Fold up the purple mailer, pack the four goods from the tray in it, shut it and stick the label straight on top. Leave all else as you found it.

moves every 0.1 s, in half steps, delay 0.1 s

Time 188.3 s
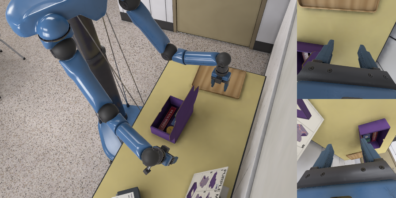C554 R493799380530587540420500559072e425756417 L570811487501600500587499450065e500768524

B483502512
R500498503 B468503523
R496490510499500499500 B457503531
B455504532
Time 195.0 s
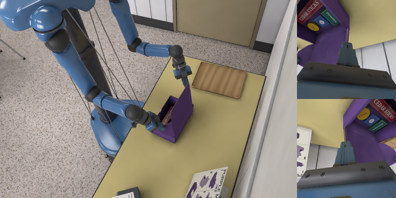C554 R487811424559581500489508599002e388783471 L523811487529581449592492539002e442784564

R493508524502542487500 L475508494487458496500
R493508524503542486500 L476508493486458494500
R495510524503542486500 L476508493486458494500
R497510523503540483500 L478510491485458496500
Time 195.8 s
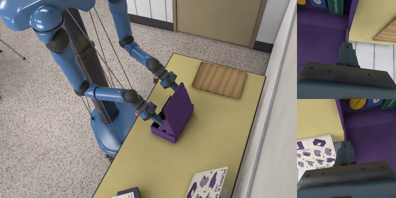C554 R485814434564566461552499585002e371785483 L513815484567566464547501588002e433785573

R486524511489508474500 L483522508483492477500
R479528510486502471500 L481526512482500473500
R479530510483500471500 L481528512483500471500
R483528505483500474500 L487526510486500474500
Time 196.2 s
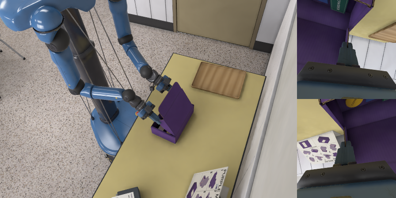C554 R482819437574548452557495582002e360784485 L509820485579547461542505591002e429784581

R489524503488500479500 L491524508489502477500
R491520503490498484500 L494520506492502483500
R494512503494498491500 L496510504
L499502501
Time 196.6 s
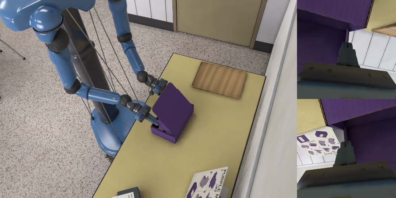C554 R480824438580531449555495584002e357784486 L507825486585531456544505590002e429784583

hold
hold
L500500500500500500540
L500500500500500500540
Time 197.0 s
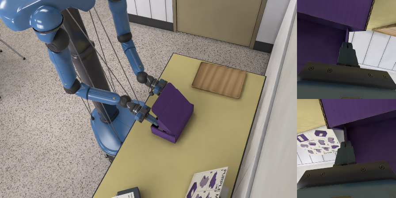C554 R479824439580531449555495584002e357784486 L507825487585531457544506590002e429784583

L500500500500500500540
L500500500500500500540
L500500500500500500536
hold
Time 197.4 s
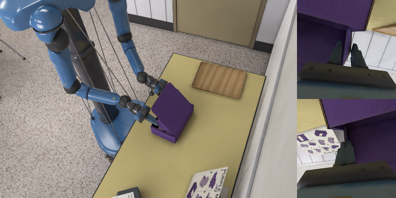C554 R479824438581531449555495584002e357784486 L507825487585531456544505590041e429784583

hold
hold
hold
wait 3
L490494504
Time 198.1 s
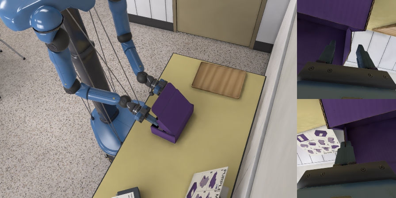C554 R479824438581531449555495584002e357784486 L507825487585531456544505590056e429784583

L467482515503502500500
L450468523508506500500
L453448523520516497500
L460432516528524495500
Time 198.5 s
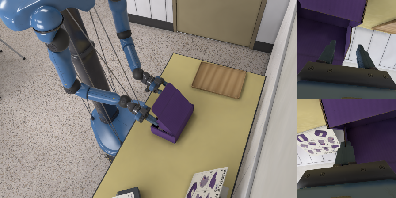C554 R479824438581531449555495584002e357784486 L498817491582534454549498587056e427782593

L469424508534528495500
L475422500538530494500
L480424491541532494500
L485430481543532492500
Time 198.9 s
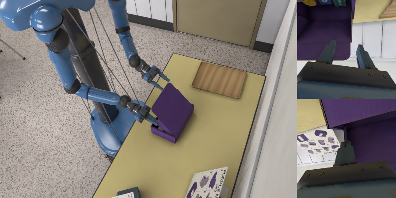C554 R479824438580531449555495584002e357784486 L492801491572545448567474570056e425780598

L491440473543532492500
L495452466541532494500
L501460460541532494500
L504470458541530494500
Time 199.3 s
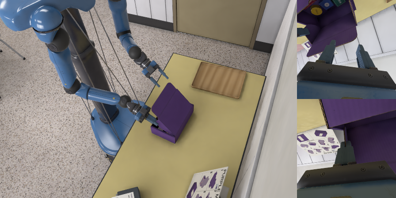C554 R479824438580531449555495584002e357784486 L491789484562558447579452540056e429784585

L506478455543530495500
L509484455543530495500
L511490454543530495500
L512494452543530495500
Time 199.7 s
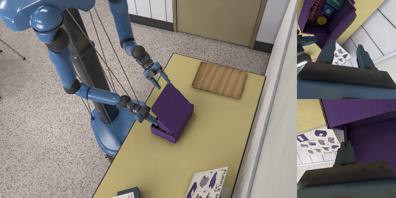C554 R479824438580531449555495584002e357784486 L492786474553572455582442504056e436785564

L512496452543530495500
L513498454541528496500
L515502452541528496500
L513502459535524496500
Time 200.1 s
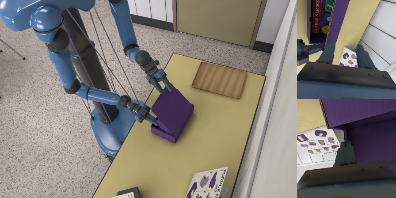C554 R479824438580531449555495584002e357784486 L495785463547583469576444467056e444780544

L507500479520514497500
hold
hold
hold
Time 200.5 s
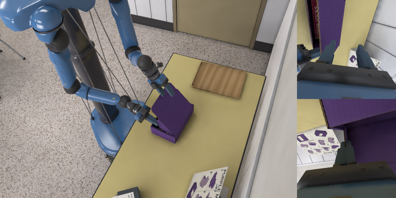C554 R479824438580531449555495584002e357784486 L496785461546585474573447457056e446779539

hold
hold
L501502499
hold
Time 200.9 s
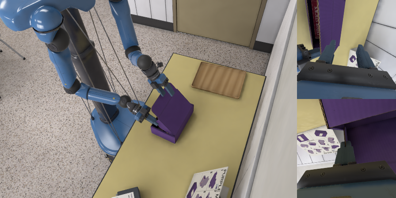C554 R479824438580531449555495584002e357784486 L496786461546585474573447458056e446779539

hold
L497522500500498500500
L493544501
L487540507500500503500
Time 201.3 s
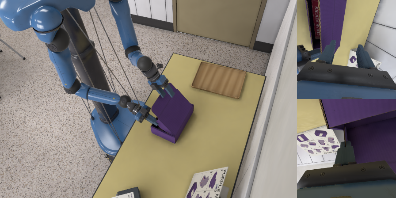C554 R479824438580531449555495584002e357784486 L496791461546585474574447458056e445780542

L480528511501500504500
L480522511504500507500
L480526511506500509500
L481534510507500510500
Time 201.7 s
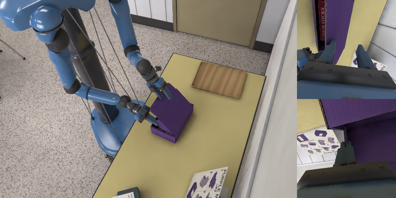C554 R479824438581530449554495584002e357784486 L492796463543587476576451457055e443781544

L484540510507500513500
L490544507507500513500
L496546504508500511500
L501542501507500510500
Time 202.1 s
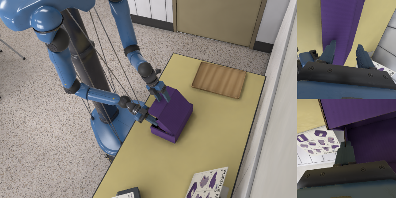C554 R479825438581530449554494584002e357784486 L490804464535591480580460455055e443781545

L504536499506500509500
L504528499504500507500
L504520499503502506500
L501508501
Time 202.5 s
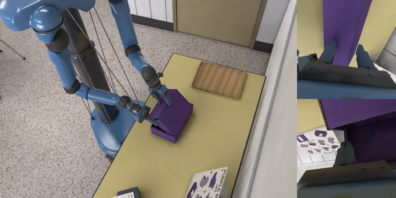C554 R479825438581530450554494584002e357784486 L491809463530594483582465454056e445780544

L499498504500500497500
L494486506497500494500
L494478506496500493500
L496486504
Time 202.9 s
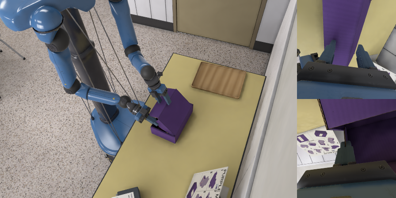C554 R479824438581531450554494584002e357784486 L490806464533592481581462455056e444781545

hold
hold
hold
R501500499500500500514
hold
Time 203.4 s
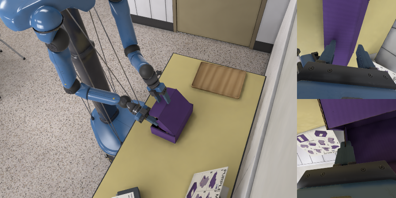C554 R479824438581531450554494584002e357784486 L490806464534592481580461455056e444781545

R500498500
hold
hold
hold
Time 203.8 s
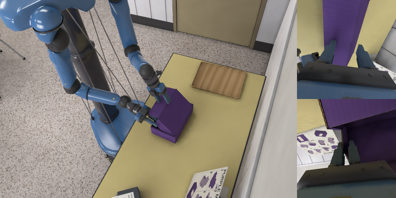C554 R479824438581531450555494584016e357784486 L490806464534592481580461455056e444781545

hold
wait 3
R489496505501500501500
R467488515
R457490511503500503500
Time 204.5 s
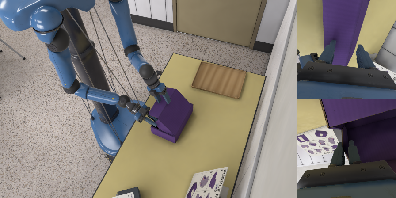C554 R476823440580532450555494584016e354783487 L490806464533592481580462455056e444781545

R461496491507498504500
R472500477511496506500
R489504477515496507500
R503506483515496507500
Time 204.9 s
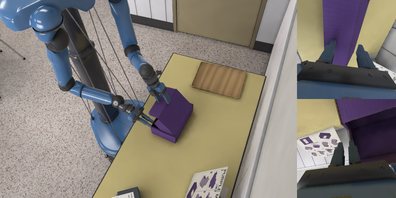C554 R470823437580539454553489584016e350782491 L490806464534592481580461455056e444781545

R507506487517494509500
R507506487518494510500
R512510483524492513500
R517516480534488518500
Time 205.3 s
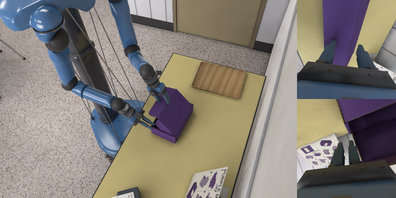C554 R472825433578551465550481584016e356783491 L490806464534592481580461455056e444781545

R520518483536488518500
R519520488532490516500
R514526495521492510500
R508532503510496504500
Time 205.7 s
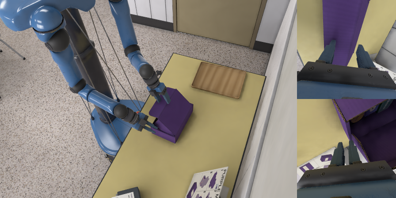C554 R476830430574566485546467582016e367785486 L490806464533592481580462455056e444781545

R504534507 L500500500499500499500
R501532504501500501500
R501518501
R499512501
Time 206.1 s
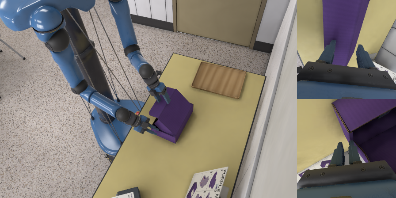C554 R476835431574566486546465582016e369785485 L490806464534592481580461455056e443781545

hold
hold
L503514497503500503500
L506530497503500506500
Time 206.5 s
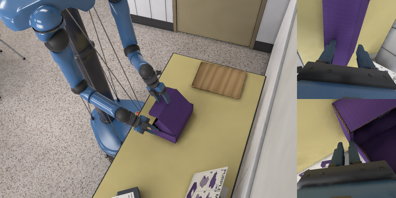C554 R476835431574566486546465582016e368785485 L490807464533593482581462454056e444781545

L507538496503500506500
L507542496501500504500
L506544497
L506544497500500500500
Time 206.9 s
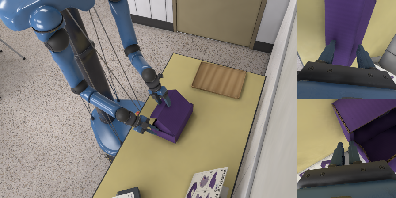C554 R476835431574566486546465582016e369785485 L490815464530594483582466454056e444781545

L507538496500500497500
L507532496497500494500
L507528496
L507524496497500494500
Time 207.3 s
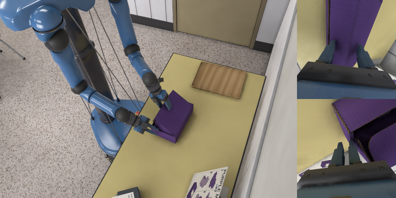C554 R476835431574566486546465582016e369785485 L491822464531593482581464454057e443781547

L503522497493500490500
L499520501490500484500
L496518501489500480500
L494518503488500479500
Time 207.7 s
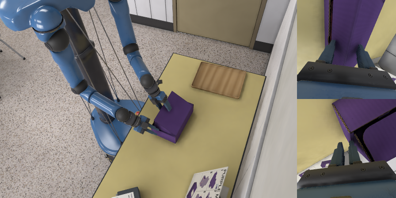C554 R476835431574566486546465582016e369785485 L490826464541588477577453457057e440783552

L493516504488500479500
L491514506490500484500
L491512506501500501500
L493510504511500520500
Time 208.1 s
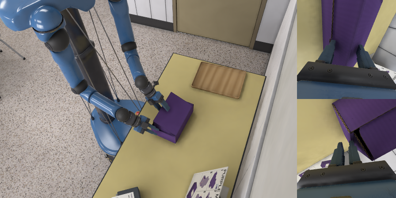C554 R476835431574566486546465582016e369785485 L488829465548583473573445459057e438784558

L494510503517500529500
L494512503519500531500
L494512503519500534500
L494514503519500534500
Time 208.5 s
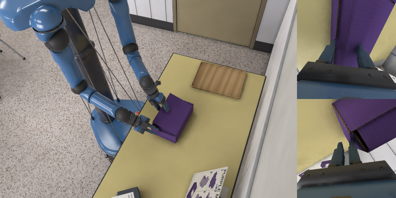C554 R476835431574566486546465582016e368785485 L487831466528595484583468454056e442782549

L494514503516500531500
L496514501517502529500
L499514501514502523500
L500512500510500519500
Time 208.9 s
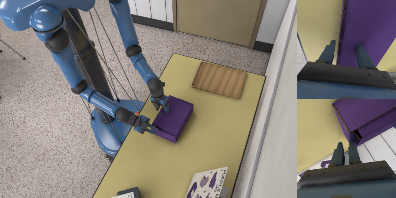C554 R476835431574566486546465582016e368785485 L486833467508600496587491451056e448779541

L500512500508500514500
L500510500506500509500
L500510500
L500510500
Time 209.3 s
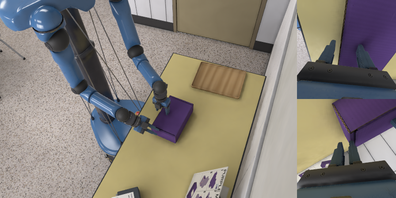C554 R476835431574566486546465582016e368785485 L486835467501600500587499451056e450778538

L500508500
hold
hold
R494474491 L500466500497500497500
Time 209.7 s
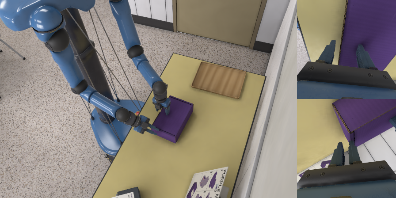C554 R476835431574566486546465582016e368785485 L485836467501600500587499451056e450778538

R489440480 L500432500493500490500
R485422470 L501420499490498481500
R481428469 L500430500489498477500
R486456480 L500456500492500486500
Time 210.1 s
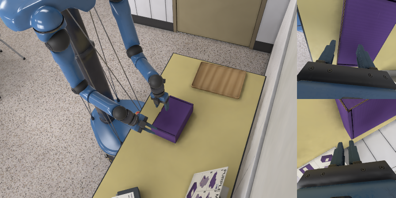C554 R473820426573567486546466582016e369785485 L486821466513599493586485452056e446780542

R496486493
hold
L501500499
hold
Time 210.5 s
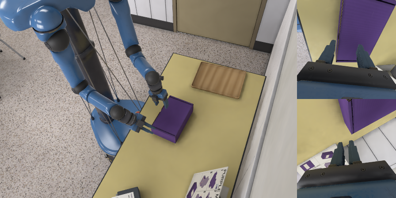C554 R473819425573567486547466582016e369785485 L486819467514599492586483452056e446780543

L499498501499500499500
R479490484506502494500 L510494504496492499500
R447474454516506485500 L530482510492474500500
R426464432523510478500 L544474516487462501500
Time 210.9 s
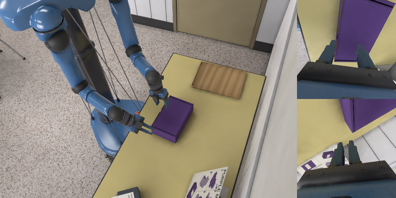C554 R467816420576563488546459578016e369785486 L489817468516598490590481460056e447780544

R421460427527512476500 L545472518486460503500
R419460425527512476500 L546472516486460503500
R419460425527512476500 L548472518486460503500
R419460425526510478500 L548472518486460503500
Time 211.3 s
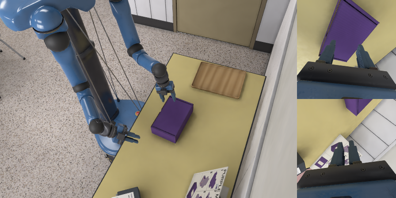C554 R449807404586550493543436563016e372785483 L499811472518597484598481492056e449780545

R418458424524510476500 L545472518484460501500
R418460424527512476500 L545472518484460501500
R418460424527512476500 L545472518486460503500
R418458424527512476500 L546470516486460503500
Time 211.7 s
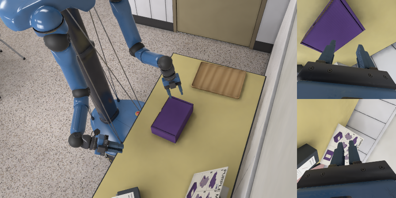C554 R431798387594535494534418546016e373784470 L509805475522595479595483525056e452780547

R418458424527510476500 L548472518487460501500
R418458424526510478500 L548472518487460501500
R418460424526512478500 L546472519484460501500
R418460424527512476500 L546470519484460501500
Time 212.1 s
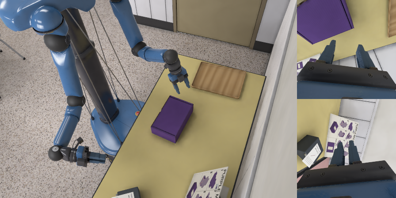C554 R412789370598519491521405525016e367780454 L520798479528593476583489554056e456779547

R416458422526512475500 L546470519486460503500
R416458422524512476500 L546470519486460503500
R416458422526512478500 L548472521487460501500
R436468440520508483500 L538478516490470501500
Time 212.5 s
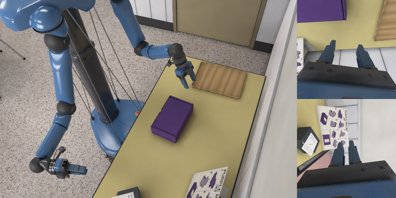C554 R393780353599503485503400504016e359772438 L531792484534591476562498578056e460778546

R471484473509504492500 L517490506494486500500
hold
hold
hold
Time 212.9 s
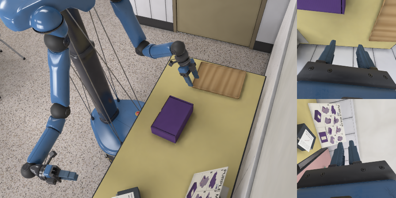C554 R390778349599500483500400500016e356770435 L533791484535590475557500582056e461777546

hold
L500498500
L499498499
hold
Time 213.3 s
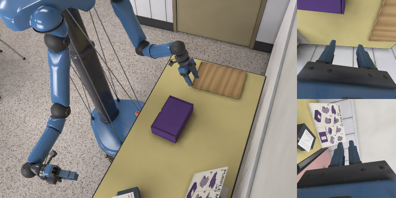C554 R390778349599500483500400500016e356770435 L533791484535590475557500582056e461777546

hold
hold
B499499502
B497494506
B493488512
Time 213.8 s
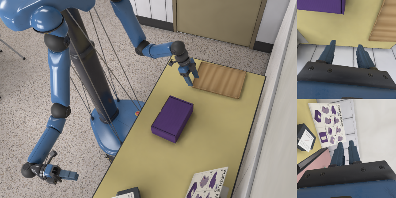C554 R391778349599500484500400500016e356770434 L532791485535590476557500582056e460777546

B489482519
B486476525
L494496500 B484471530
B482467534
